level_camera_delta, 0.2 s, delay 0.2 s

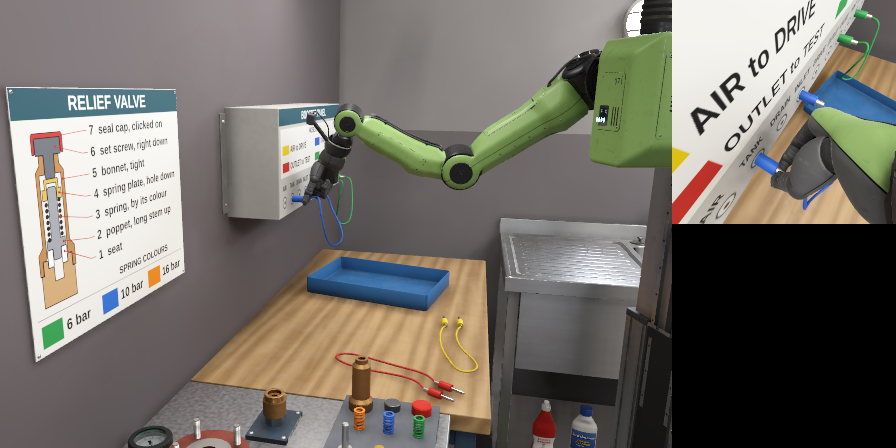R -70 260 1424, -44 81 -38, -1 42 91, 0, tips 17 36 124, 17 51 123, 7 45 63, -10 43 56. Base. Camera 599, 0 22 98, 100 -1 0

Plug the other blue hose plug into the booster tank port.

R496504502500500501500t502524489i503483491m500500501r500500501 B500500500
